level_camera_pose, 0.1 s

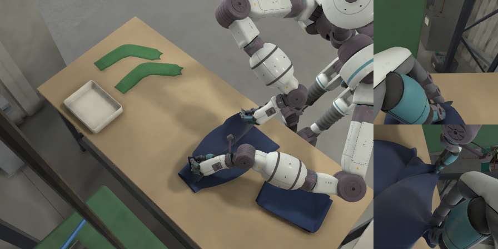R 251 1453 857, -53 69 49, -67 1 -74, 0, tips 21 51 150, 28 72 154, 6 71 154. L 7 1543 661, -53 69 48, 71 7 70, 0, tips 22 -46 154, 29 -67 155, 6 -64 153. Base. Camera 1677, -2 88 48, 100 2 0
R563863464447569549433501426000t500500500i500500500m500500500 L502886415447569548571507570000t500500500i500500500m500500500 B500500500

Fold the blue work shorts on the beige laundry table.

R559862468444565552433501426000t505527488i501477490m501489495 L499886417444566550571507570000t504462483i499525489m501509495
